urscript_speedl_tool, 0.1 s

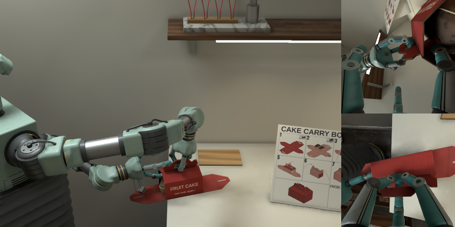R 33 1000 1392, -17 98 8, 88 19 -44, 0, tips 0 -9 146, 6 -2 144, -5 6 146. L -31 958 1379, 94 -14 32, 10 99 13, 142, tips 0 84 145, 71 -41 146, -72 -41 146. Base. Camera 1102, 0 48 88, 100 0 0

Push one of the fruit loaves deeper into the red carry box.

speedl(in_tool([0.001, 0.002, 0.006, 0.01, -0.01, -0.04]), a=5) # right
rq_move(188) # right
set_thumb([0.000, 0.000, 0.000]) # right
set_index([0.000, 0.000, 0.000]) # right
set_middle([0.000, 0.000, 0.000]) # right
speedl(in_tool([-0.009, -0.014, -0.093, -0.08, 0.22, -0.09]), a=5) # left
rq_move(0) # left
set_thumb([0.000, -0.012, 0.008]) # left
set_index([0.000, 0.000, 0.000]) # left
set_middle([0.000, 0.000, 0.000]) # left
set_base([0.000, 0.000, 0.00])
